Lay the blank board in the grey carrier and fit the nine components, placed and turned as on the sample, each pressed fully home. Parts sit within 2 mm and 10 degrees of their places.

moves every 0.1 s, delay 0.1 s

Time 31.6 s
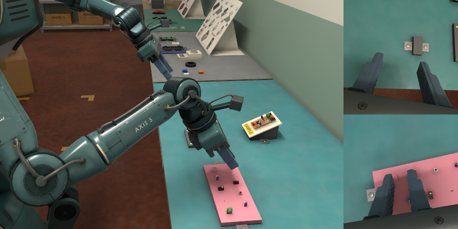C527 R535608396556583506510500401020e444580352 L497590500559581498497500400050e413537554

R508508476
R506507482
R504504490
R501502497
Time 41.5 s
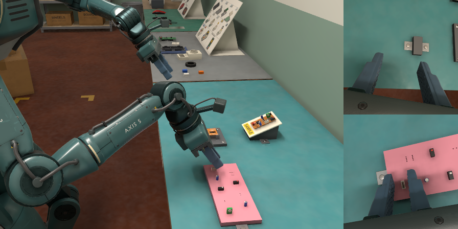C527 R526614408555583506511500401020e440584358 L497591500559581498497500400050e413537553

R500506500
R500503500
hold
hold
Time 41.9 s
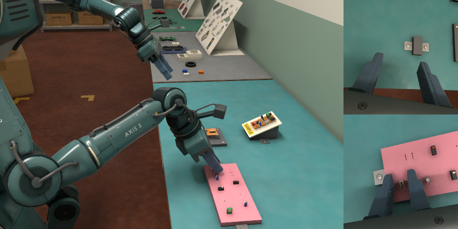C527 R526616408555583506511500401020e439584358 L497591500559581498497500400050e413537553

R500500500500500500480
hold
hold
hold
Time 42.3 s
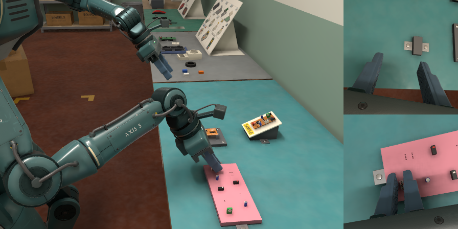C527 R526616408555583506511500401005e439584358 L497591500559581498497500400050e413537553

hold
hold
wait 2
R500492500
R500483502
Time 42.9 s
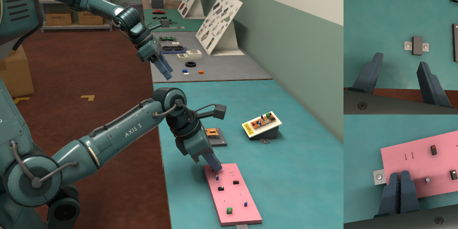C527 R526616408555583506511500401004e439584358 L497591500559581498497500400050e413537553

R500478511
R500478524e511499520
R501487538e512500532
R501496548e512499538
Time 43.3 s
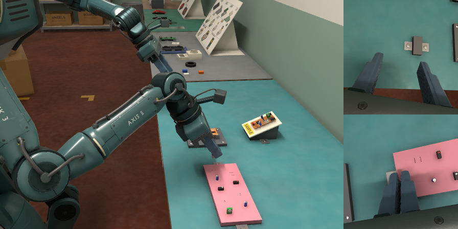C527 R526607416555583506511500401004e444583366 L497590500559581498497500400050e413537553

R501500552
R501500552
R501501546
R500504536
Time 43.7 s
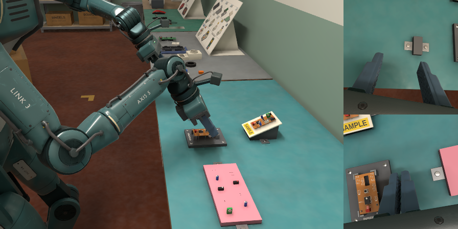C527 R527607438555583506511500401004e449581382 L497591500559581498497500400050e413537553

R500510521
R500514508
R500510501
R500504500
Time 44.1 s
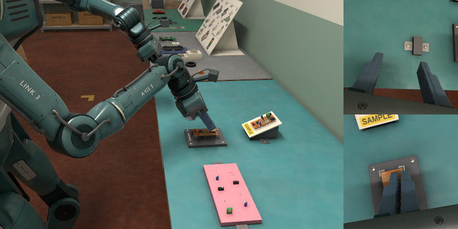C527 R527611446555583506511500401004e449580386 L497591500559581498497500400050e413537553

hold
hold
R500501500
R500503499
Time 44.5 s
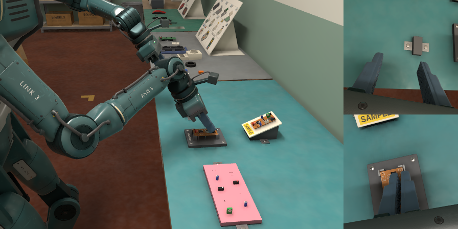C527 R527612446555583506511500401004e449580386 L497591500559581498497500400050e413537553

R500504499
R500504500
hold
hold
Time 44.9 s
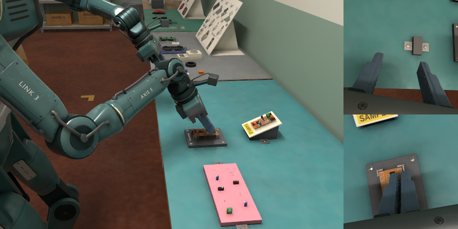C527 R527612446556583506511500401004e449580386 L497590500559581498497500400050e413537553

R499502500
R499501501
hold
R500500501
R500500501
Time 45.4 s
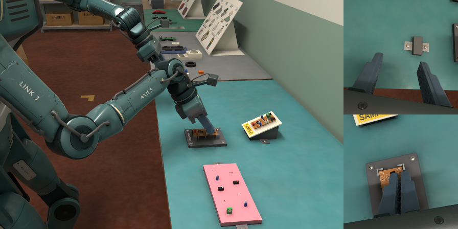C527 R527613446555583506511500401004e449580386 L497590500559581498497500400050e413537553

R500501501
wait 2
R500504500
R500507500
R499509500
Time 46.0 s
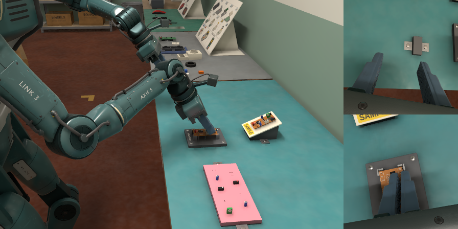C527 R527613446556583506511500401004e449580386 L497590500559581498497500400050e413537553

R499512500
hold
R499510500
R499507500e497501503
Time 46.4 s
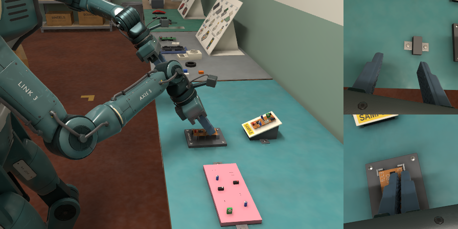C527 R527613446557582506511500401004e448581386 L497590500559581498497500400050e413537553

R499503500
R499500500
R499498500
hold
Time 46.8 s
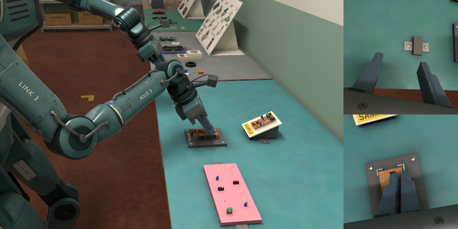C527 R527613446556583506511500401004e448581386 L497591500559581498497500400050e413537553

hold
hold
R499501500
R500502500500500500510
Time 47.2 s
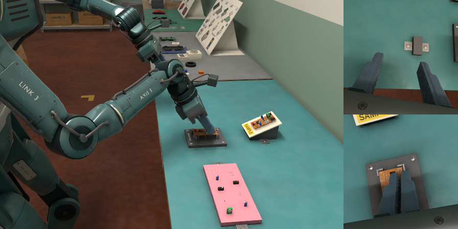C527 R527613446556583506511500401004e448581386 L497590500559581498497500400050e413537553

R500502500500500500505
hold
hold
R500499500
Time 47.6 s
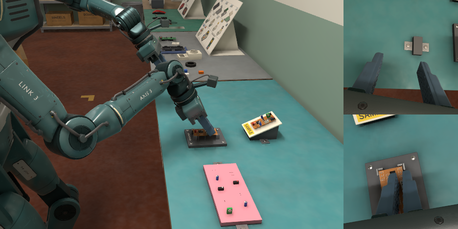C527 R527614446556583506511500401008e448581386 L497590500559581498497500400050e413537553

R500493500
R500486498500500500512
R500482489
R500484477
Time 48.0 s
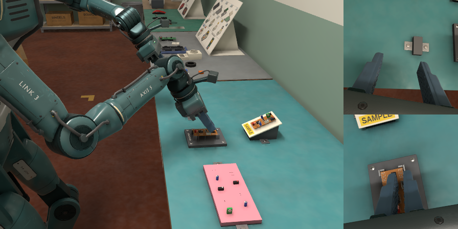C527 R527608444556583506511500401019e449580385 L497591500559581498497500400050e413537553

R500491464
R500498455e492507468
R500502451e489506466
R500502451e489504464
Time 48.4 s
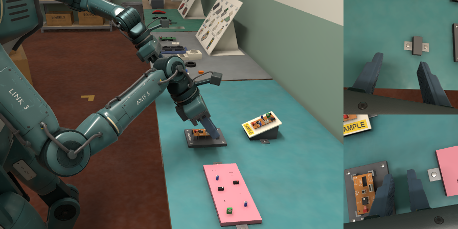C527 R527607426555583506511500401020e446583371 L497591500559581498497500400050e413537553

R500502452e490501465
R500503456e490500468
R500505463e490499474
R500507470
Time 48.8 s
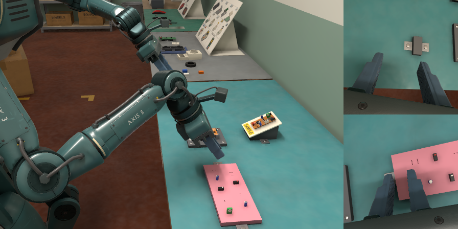C527 R527608406556583506511500401020e441583357 L497590500559581498497500400050e413537554

R500508478
R500507484
R500505491
hold
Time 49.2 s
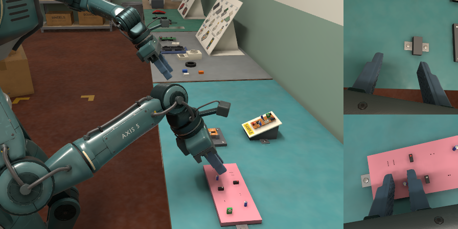C527 R527611399556583506511500401020e438583351 L497590500559581498497500400050e413537554

hold
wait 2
R501505501
R501509502
R500510501
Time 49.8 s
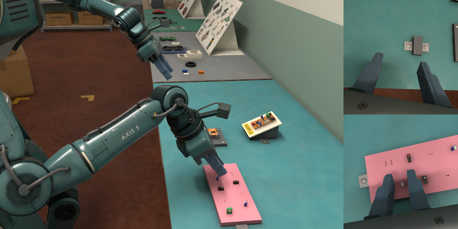C527 R527612399556583506511500401020e438583352 L497591500559581498497500400050e413537553

R499509500
R500506500
R500503500
R500501500
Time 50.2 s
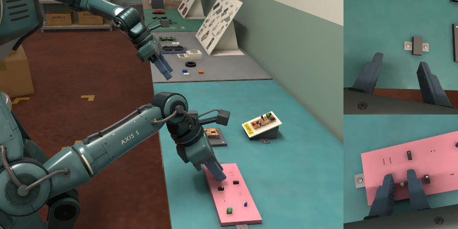C527 R527616399556583506511500401020e437583352 L497591500559581498497500400050e413537553

R500501500500500500480
R500500500
hold
hold
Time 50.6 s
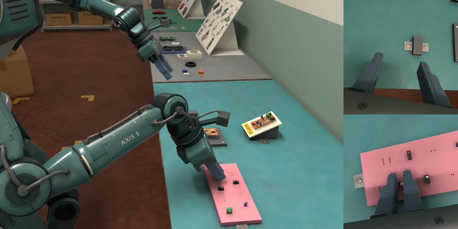C527 R527616399556583506511500401006e437583352 L497591500559581498497500400050e413537553

hold
hold
R500492500
R500484502
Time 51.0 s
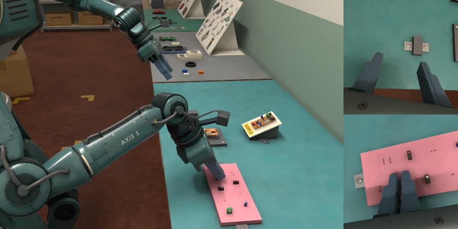C527 R527614399556583506511500401005e438583352 L497591500559581498497500400050e413537553

R499479509e507500509
R498478520
R496485534
R495496546
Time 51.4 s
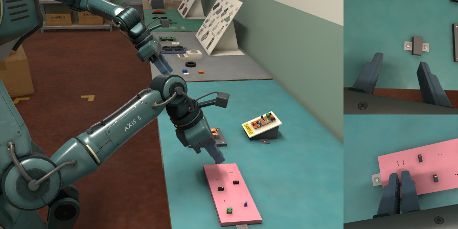C527 R526606406556583506511500401005e440583355 L497591500559581498497500400050e413537553

R495500550
R495500551e507501539
R494500551e506499540
R494501550e506497537
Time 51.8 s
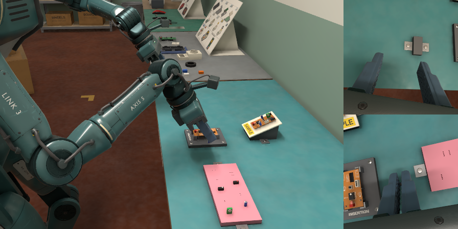C527 R523606431555583506511500401005e445583374 L497590500559581498497500400050e413537553

R495502542e505496531
R496505533e502496524
R498510519e499499514
R500513507
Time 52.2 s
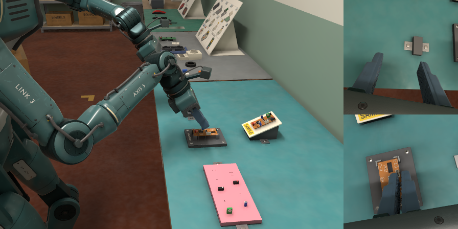C527 R522608445556583506511500401005e446582385 L497591500559581498497500400050e413537553

R499510501
hold
hold
hold
R501502500
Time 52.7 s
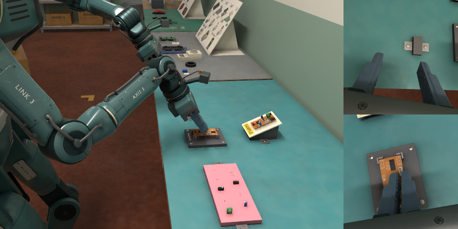C527 R522611445556583506511500401005e445582385 L497590500559581498497500400050e413537553

R501503500500500501500
R500503500
R500503500
hold
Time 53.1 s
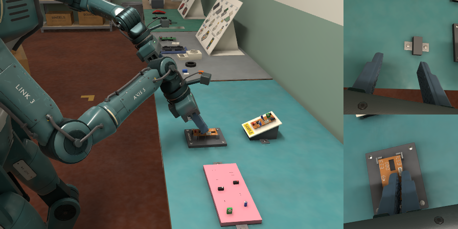C527 R522612445555583506511500401005e445582385 L497590500559581498497500400050e413537553

hold
R500501499
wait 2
R500501498
R500502498
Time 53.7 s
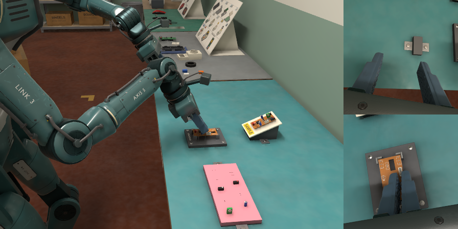C527 R522612445555583506511500401005e445582385 L497591500559581498497500400050e413537553

R500502500
hold
hold
R500504500
R500507500
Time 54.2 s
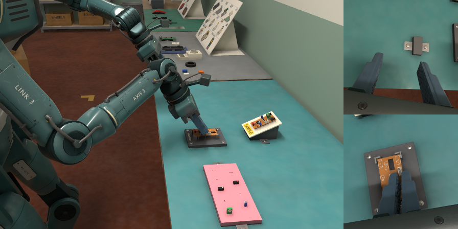C527 R522612445555583506511500401005e445583385 L497590500559581498497500400050e413537553

R500509500
R500512500
hold
hold
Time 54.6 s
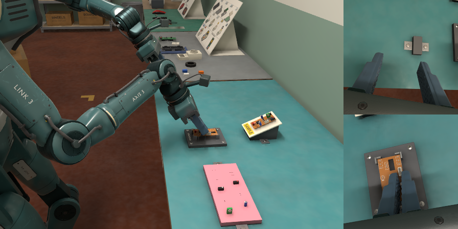C527 R522613445556582507511500401005e445583384 L497590500559581498497500400050e413537553

R499507499
R499503499
R499500499
R500498499
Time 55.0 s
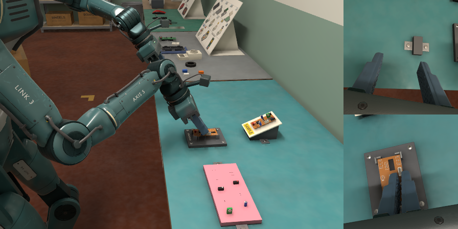C527 R522613445555583507511500401005e445583384 L497591500559581498497500400050e413537554

R500497500
hold
hold
hold
